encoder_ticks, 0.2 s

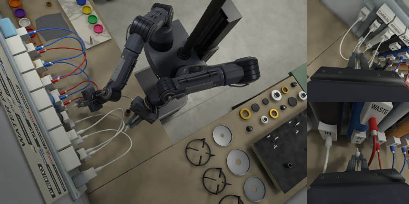R joints -41 66 -15 65 -58 50 59, 659 37 961, 64 -31 -70, 1 -91 41, 14. L joints -23 1 -12 102 -45 45 66, 515 273 1182, 67 14 -73, 51 -80 31, 14. Torso joints 521. Base. Camera 661 384 2087, -29 -16 -94, -86 48 18
1577,2803,1877,2785,1391,2619,2720,14,1786,2057,1907,3207,1532,2556,2794,14,521,0,0,2048

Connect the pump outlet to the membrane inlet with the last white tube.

1606,2830,1888,2718,1402,2628,2671,0,1786,2057,1907,3207,1532,2556,2793,0,521,0,0,2048
